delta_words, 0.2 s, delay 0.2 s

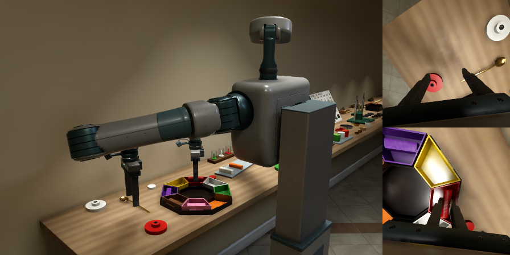R 15 719 1675, 1 100 -1, 1 1 100, 22. L -250 642 1299, 1 100 0, -41 1 91, 95. Base. Camera 764, 0 26 97, 100 1 0

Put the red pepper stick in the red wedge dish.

R down 17 near 1 tipaway 0 close 4 L right 0 B500500500
